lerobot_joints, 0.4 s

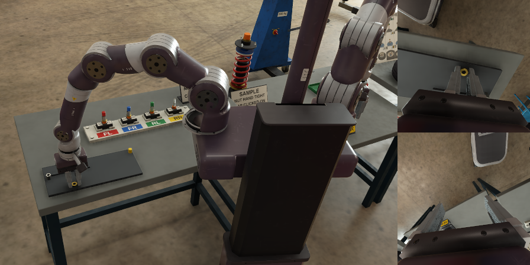R joints 40 16 24 126 0 15 -40, 269 -365 229, 0 0 -100, 0 100 0, 94. L joints 77 59 34 68 1 19 -58, 152 593 24, 0 0 -100, -35 94 0, 18. Torso joints 889. Base. Camera -859 378 1013, 78 -15 -60, -12 -99 9
{"right_j1.pos": 40.3, "right_j2.pos": 15.6, "right_j3.pos": 24.0, "right_j4.pos": 125.5, "right_j5.pos": -0.1, "right_j6.pos": 14.9, "right_j7.pos": -40.1, "right_grip.pos": 100, "left_j1.pos": 77.3, "left_j2.pos": 58.9, "left_j3.pos": 33.7, "left_j4.pos": 68.4, "left_j5.pos": 0.7, "left_j6.pos": 19.1, "left_j7.pos": -57.8, "left_grip.pos": 19, "t1.pos": 888.8, "forward.pos": 0.0, "left.pos": 0.0, "turn_left.pos": 0.0}

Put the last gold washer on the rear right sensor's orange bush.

{"right_j1.pos": 40.3, "right_j2.pos": 15.6, "right_j3.pos": 24.0, "right_j4.pos": 125.5, "right_j5.pos": -0.1, "right_j6.pos": 14.9, "right_j7.pos": -40.2, "right_grip.pos": 100, "left_j1.pos": 75.1, "left_j2.pos": 54.5, "left_j3.pos": 35.0, "left_j4.pos": 72.2, "left_j5.pos": 0.7, "left_j6.pos": 18.4, "left_j7.pos": -55.5, "left_grip.pos": 15, "t1.pos": 888.8, "forward.pos": 0.1, "left.pos": 0.3, "turn_left.pos": 0.0}
